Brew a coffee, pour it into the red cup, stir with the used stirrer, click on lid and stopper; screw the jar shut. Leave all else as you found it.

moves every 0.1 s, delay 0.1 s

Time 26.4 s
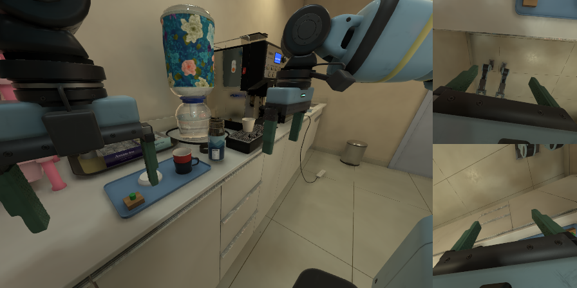C523 R539536330500600500423500436110e607502301 L464538288499600500578500563110e419506229 E461523

hold
R500497500 L500498500e499503503
R501491499e500490497 L500491499e498507508
R501484499e500482496 L501483499e499505511
R500477499e500477495 L501477500e502500511
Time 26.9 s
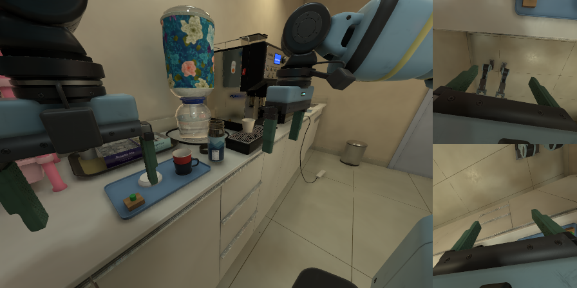C523 R539535330500600500423500436110e607502301 L464537288499600500578500563110e418510232 E461523

R500474500e499475495 L501474500500500501500e504495509
R500475500501500500500e499476496 L500476500e504492506
R500479500e500478497 L500479500e503488503
R500481500e500478497 L499480500500500500500e502484500
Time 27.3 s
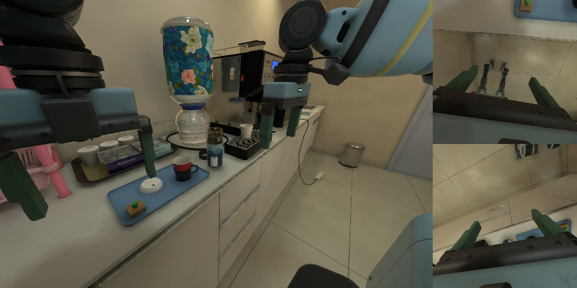C523 R537534332500600501423501436110e605500301 L462535290499600500578501563110e418516237 E461523

R500479500e500477497 L500480500e502481498
R500479500e499477497 L500479500e502479498
R500482501e499478498 L500482500e502481498
R499488501499500500500e500480500 L499489501e499485498
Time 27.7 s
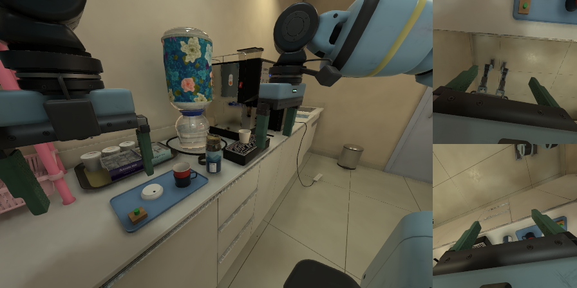C523 R535535334500600501423501436110e603500302 L460536292499600500578501563110e417517239 E461523

R499496501 Le498494499
R499501501 L499501501500500499500
hold
L500498500500500500500
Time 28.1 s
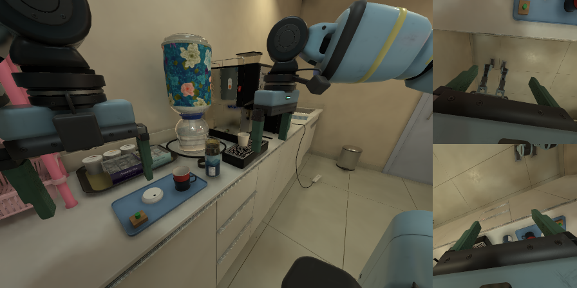C523 R534538336500600500423500436110e602501303 L459539293500600500578500563110e416519239 E461523

hold
E502500
E519499
E546498
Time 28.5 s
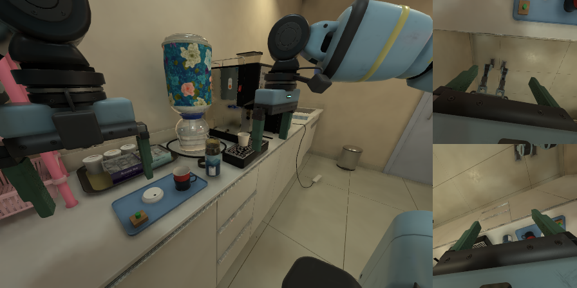C523 R535537335500600500422500437110e603501303 L460539293499600500578500562110e416519240 E461523

E572498
E581497
E566498
hold
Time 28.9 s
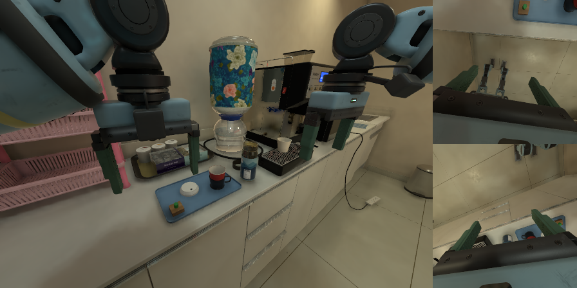C522 R564537321500600500408500461110e620501271 L480539302500600500592500538110e423519263 E477522

hold
hold
hold
hold
hold
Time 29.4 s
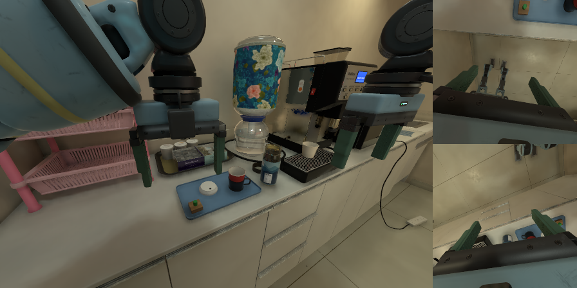C522 R572537315500600500405500470110e623501260 L487539304500600500596500529110e427519270 E483522

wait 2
B500499500
B500497500
B500495501
B501494501
B501492501
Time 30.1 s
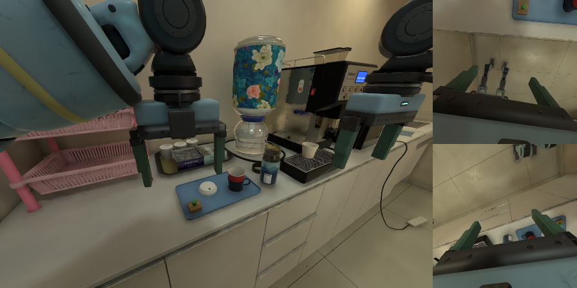C522 R572537315500600500405500470110e623501259 L487539304500600500596500529110e427519270 E483522

B501491501
B501489501
B501488501
B501486501
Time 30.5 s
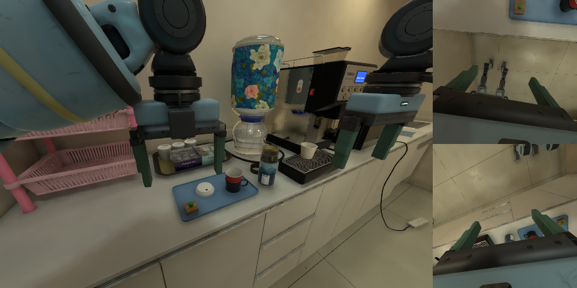C522 R572537315500600500405500470110e623501260 L487539304500600500596500529110e427519270 E483522

B501485501
B501484502
B501482502
B502481502
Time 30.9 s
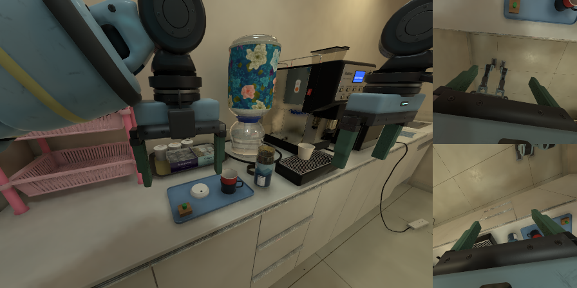C522 R572537315500600500405500470110e623501260 L487539304500600500596500529110e427519270 E483522

B502479502
B502478502
B502477502
B502476502
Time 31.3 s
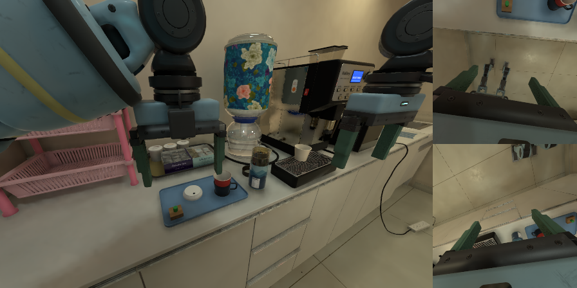C522 R572537315500600500405500470110e623501260 L487539304500600500596500529110e427519270 E483522

B502474503
B502473503
L501500500 B502472503
B502471503
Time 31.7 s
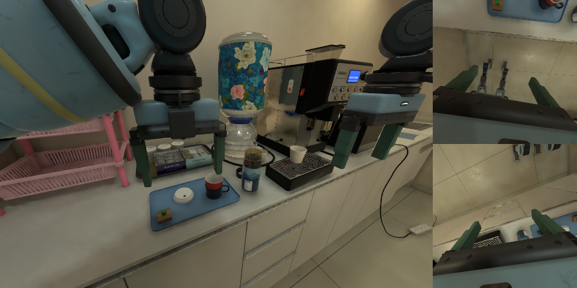C522 R572537315500600500405500470110e623501260 L487539304500600500596500529110e427519270 E483522

B503469503
B503468503
B503468503
B503467503
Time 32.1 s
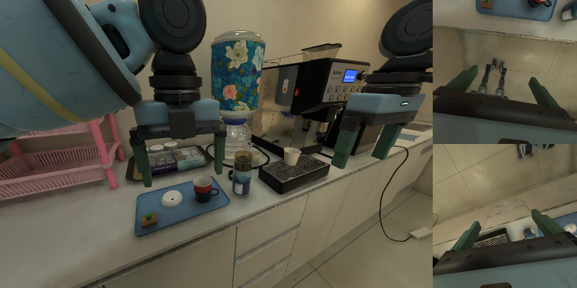C522 R572537315500600500405500470110e622501259 L487539304500600500596500529110e425519269 E483522

B503466503
B502465503
B503464504
B503463504
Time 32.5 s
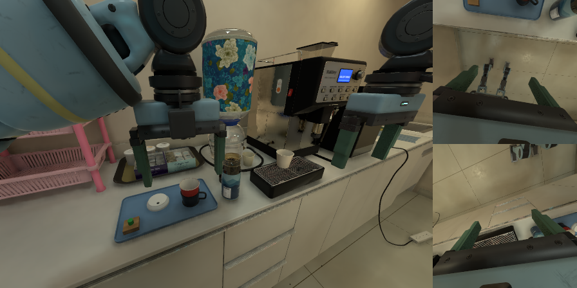C522 R572537315500600500405500470110e621501259 L487539304500600500596500529110e425519269 E483522

B503463504
B503462504
B503461504
B503461504
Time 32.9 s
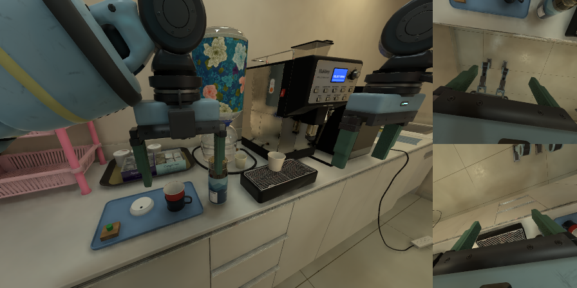C522 R572537315500600500405500470110e621501259 L487539304500600500596500529110e425519269 E483522

B504461503
B504460503
B503459504
B503459505
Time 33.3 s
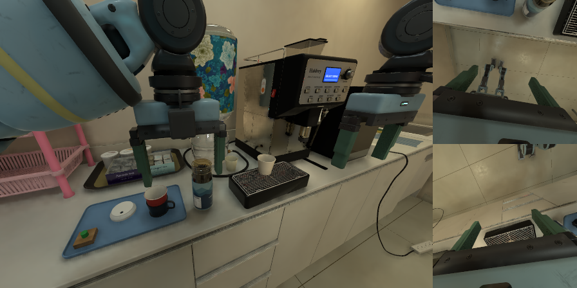C522 R572537315500600500405500470110e623501259 L487539304500600500596500529110e427519270 E483522

B503459504
B504459504
B504459504
B503459504
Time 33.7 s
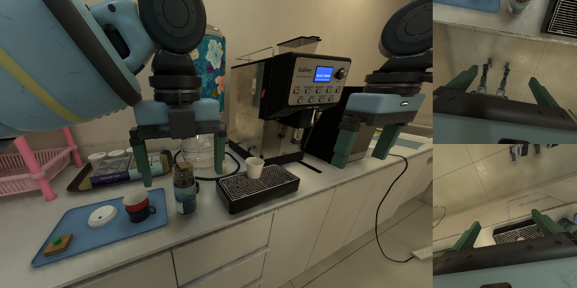C522 R572537315500600500405500470110e623501260 L487539304500600500596500529110e427519270 E483522

B503459504
B504459504
B504459504
B503459504
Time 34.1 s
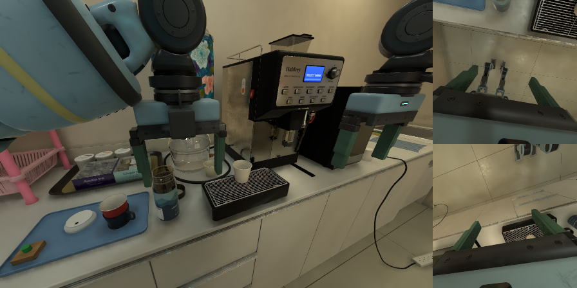C522 R572537315500600500405500470110e621501259 L487539304500600500596500529110e425519269 E483522

B503459504
B503459504
B504460504
B504460504
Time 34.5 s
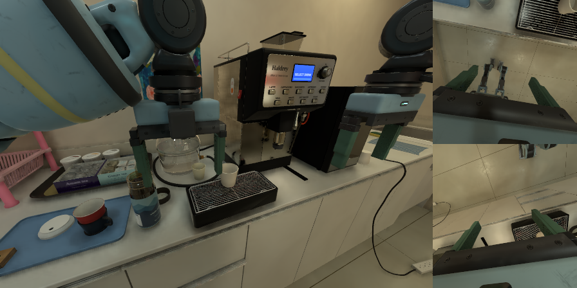C522 R572537315500600500405500470110e621501259 L487539304500600500596500529110e425519269 E483522

B503460504
B503461504
B503462504
B503462504
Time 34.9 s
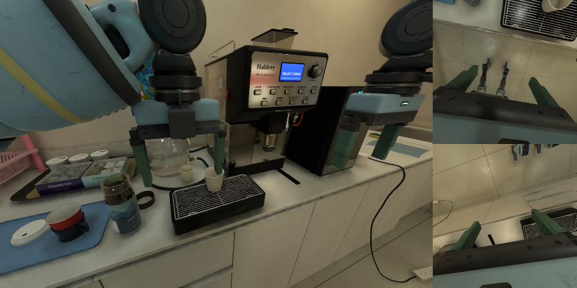C522 R572537315500600500405500470110e621501259 L487539304499600500596500529110e425519269 E483522

B503463504
B503464503
B503464503
B503465503
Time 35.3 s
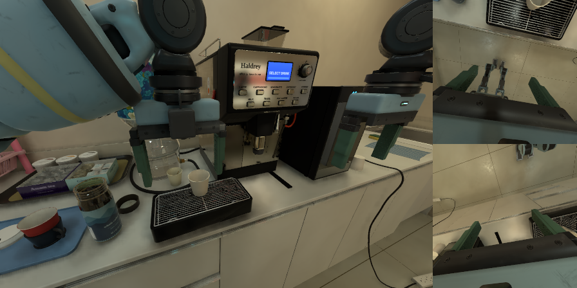C522 R572537315500600500405500470110e623501260 L487539304500600500596500529110e427519270 E483522

B503466504
B503467504
B503468503
B502469503
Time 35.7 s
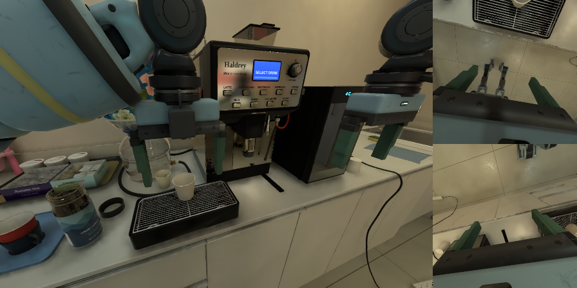C522 R572537315500600500405500470110e622501259 L487539304500600500596500529110e425519269 E483522

B502470503
B502471503
B503472502
B503474502
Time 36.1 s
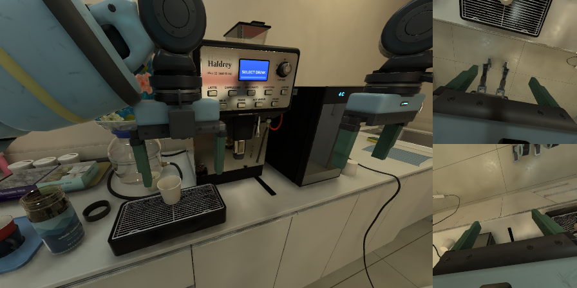C522 R572537315500600500405500470110e622501259 L487539304500600500596500529110e425519269 E483522

B502475503
B502476503
B502477502
B502478502
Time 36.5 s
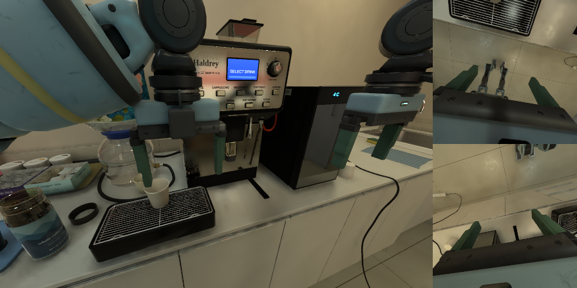C522 R572537315500600500405500470110e622501259 L487539304500600500596500529110e426519269 E483522

B501480502
B501481502
B501482502
B502484502
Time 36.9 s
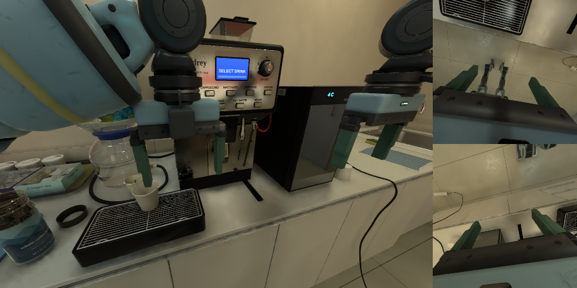C522 R572537315500600500405500470110e623501260 L487539304500600500596500529110e427519270 E483522

B502486501
B501487501
B500488501
B501490501
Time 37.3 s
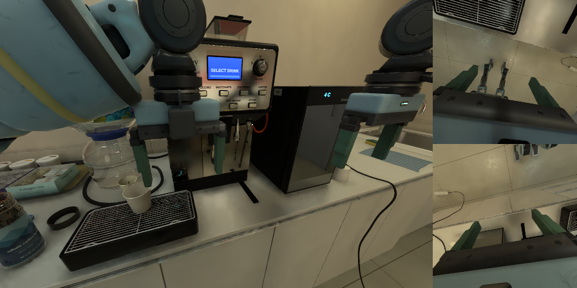C522 R572537315500600500405500470110e623501260 L487539304500600500596500529110e427519270 E483522

B501491501
B501493501
B500495501
B500496500
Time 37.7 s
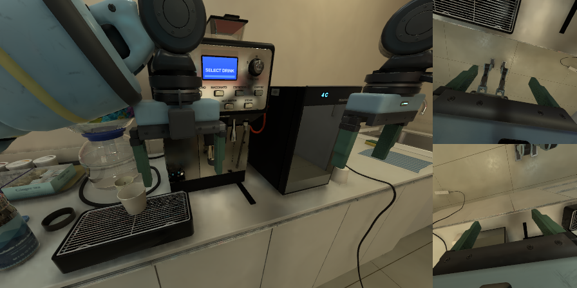C522 R572537315500600500405500470110e623501259 L487539304499600500596500529110e426519269 E483522

hold
hold
hold
hold
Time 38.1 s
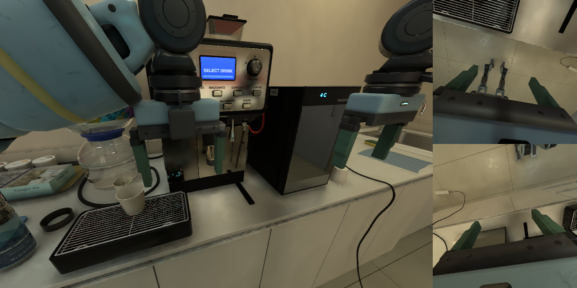C522 R572537315500600500405500470110e623501260 L487539304499600500596500529110e427519270 E483522

hold
hold
hold
hold
R496513502502502507491 L489506501503496497493e481497494
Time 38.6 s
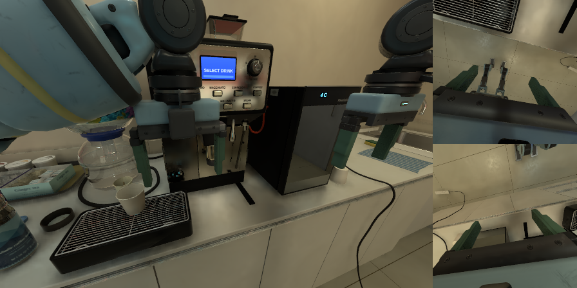C522 R572537315500600500405500470110e623501260 L487539304500600500596500529110e427519270 E483522

R493526505504505514478 L478512503506492494481e461495486
R491533507505506519500 L466518504508489491500e445498478
R489532507506507521485 L458522505510486489485e438508474
R488530507506507521500 L454525506511484488500e437520472
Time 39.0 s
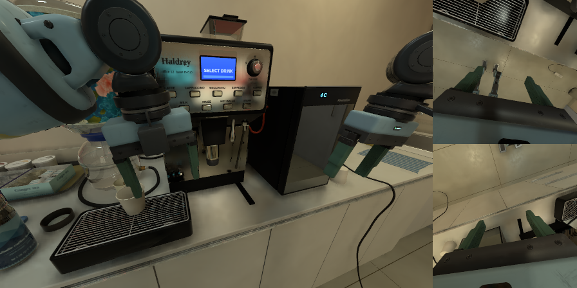C522 R569550318475596508405477477078e635518260 L474546305511599513589485543078e405520261 E483522

R489525507506506519492 L453525506512484488487
R490521506505505516500 L453525506512484488500
R491517505504504514494 L452524505512484487487
R491515505504504513500 L451523505512484487500
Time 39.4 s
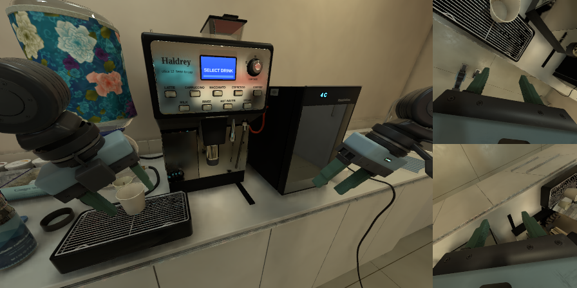C522 R565559320452586518412455482064e642545263 L453557308523591535571460558052e381533246 E483522

R491514505503504513492 L451523506511482488500
R491513506503504513500 L450524506508478491500
R491514506503505513494 L449525504505475494500e478515462
R489516506502506512500 L448525503503472496500
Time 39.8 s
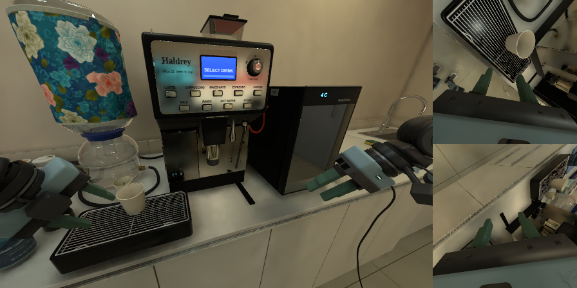C522 R561564322439575525421441484050e638570268 L434566310523582552548444568052e370543232 E483522

R487518508500508510500 L447524502501471497497
R483520510497510505500 L446524502501470497500
R479522512493511501500e498498505 L446525502501470497500
R477518512492511500500e499485511 L448524501501470497500
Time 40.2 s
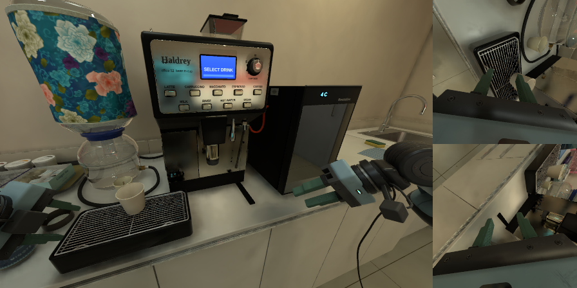C522 R553573327436569532426432498050e634583268 L408577311500580560507440580049e363549217 E483522

R477512512492510500500 L451522501501472498500
R477508511492510499500 L462518500501478498500
R475505512492511499500 L474513499500484498500
R473503512492511500500 L486506500500491499500
